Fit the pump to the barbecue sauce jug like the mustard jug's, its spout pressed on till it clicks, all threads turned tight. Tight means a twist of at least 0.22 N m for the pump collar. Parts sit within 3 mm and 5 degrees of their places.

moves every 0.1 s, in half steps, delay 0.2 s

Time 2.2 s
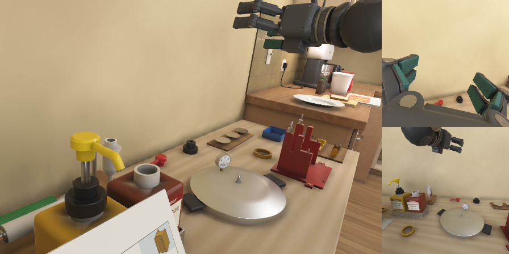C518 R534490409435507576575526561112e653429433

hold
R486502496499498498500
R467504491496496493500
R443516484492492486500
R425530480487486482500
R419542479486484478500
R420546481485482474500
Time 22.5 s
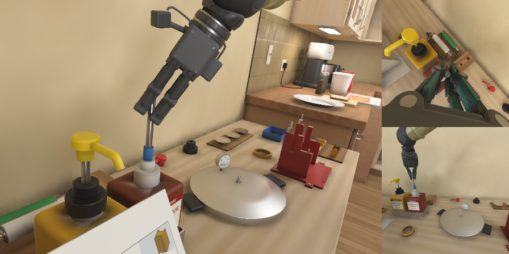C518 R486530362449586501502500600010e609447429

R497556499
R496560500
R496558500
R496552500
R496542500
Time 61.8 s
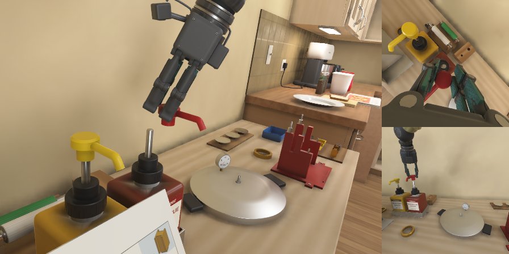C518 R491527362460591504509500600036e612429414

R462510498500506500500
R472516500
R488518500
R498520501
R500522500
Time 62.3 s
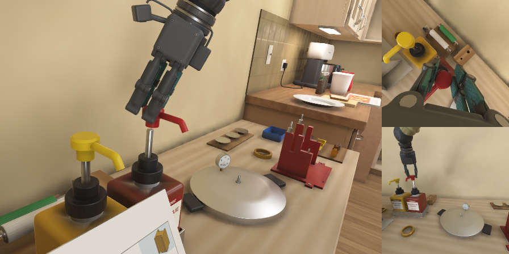C518 R483529361460592505512500599036e606432411

R499520498
R499512498
hold
hold
hold
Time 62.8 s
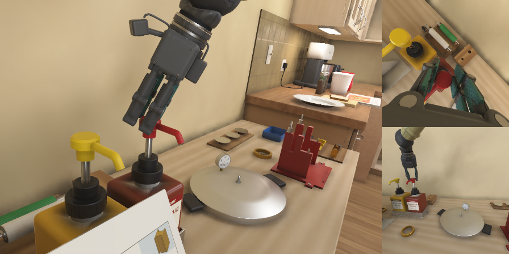C518 R483533362460591505512500599036e604433411

hold
R498512501
R496520500
R496530500
R494536501
R494538501
R494534501
R497526502
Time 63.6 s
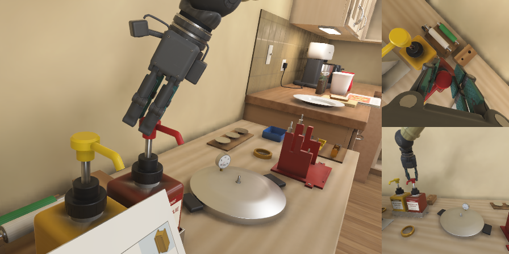C518 R483534361460591505512499599036e603433411

R498514501
R500506500
R500502500
R500500500
hold
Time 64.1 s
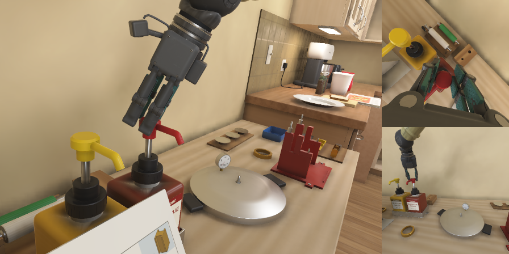C518 R483534362460591505512500599036e604433411

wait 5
R502502499
hold
hold
hold
R500502500500502500507
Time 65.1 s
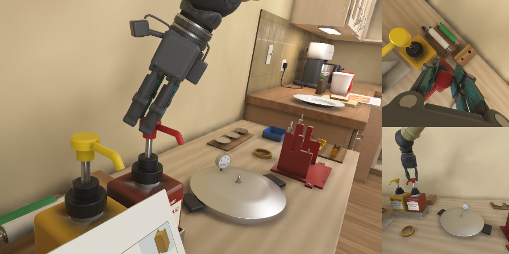C518 R483534362459591505512500599036e604433411

hold
R499502498500500500524
hold
hold
R500498500
R504486500
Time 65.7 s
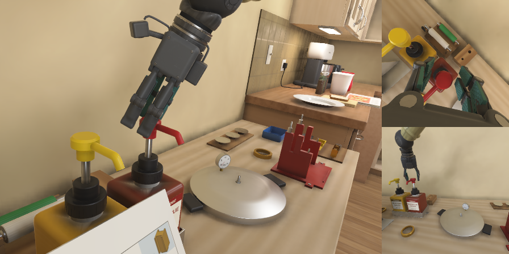C518 R483534362459591505512500599060e604433411

R509464500
R515442498500500500511
R519428496
R520420495499500498529e538472499
R521414497
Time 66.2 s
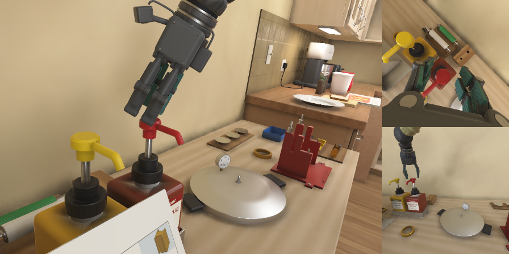C518 R485525361459591505512500599070e610429412

R519422496502500499519
R515442498
R508470498500500500500
R502490499
hold
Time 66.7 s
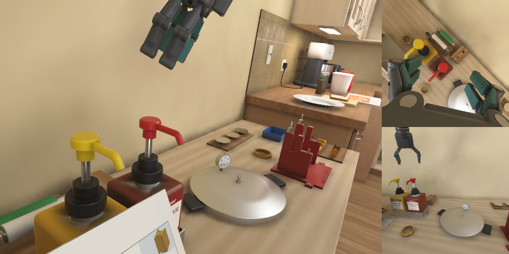C518 R491505361460591505512499599101e618424411

hold
R499500498
hold
hold
R500500500
hold
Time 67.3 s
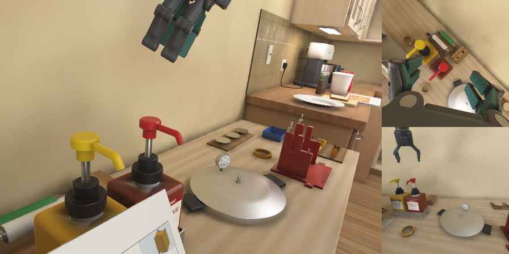C518 R490505361460591505512500599101e618424411

hold
hold
hold
hold
hold
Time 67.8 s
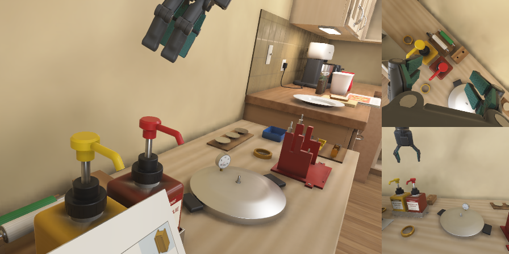C518 R490505361460591505512500599101e618424411

done
